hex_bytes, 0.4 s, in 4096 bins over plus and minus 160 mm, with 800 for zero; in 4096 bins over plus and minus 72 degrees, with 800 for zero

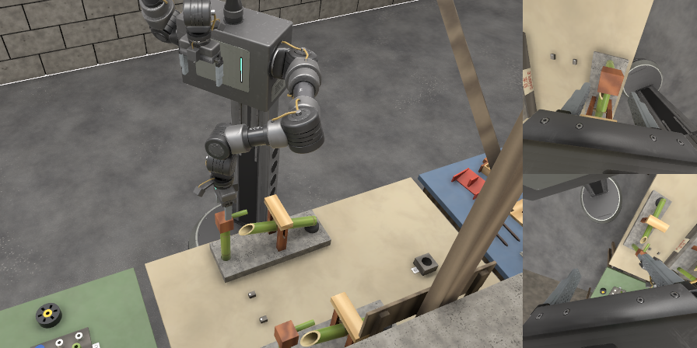R -157 897 1258, 0 100 0, 88 0 -47, 110. L -89 1238 1025, 0 100 0, -40 0 92, 68. Base. Camera 1551, 2 72 69, 100 -3 0

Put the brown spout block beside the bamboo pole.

8008008008008008000008027F86C0800800800610800800800
